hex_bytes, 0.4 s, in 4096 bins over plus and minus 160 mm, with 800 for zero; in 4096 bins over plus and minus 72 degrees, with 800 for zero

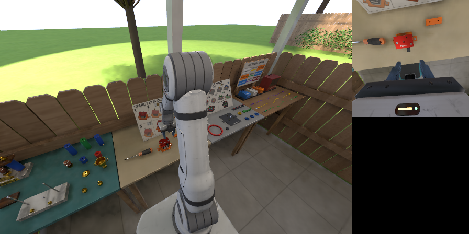R -45 592 508, 1 100 -1, 91 0 42, 50. Base. Camera 768, 0 65 76, 100 0 0

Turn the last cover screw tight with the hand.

done
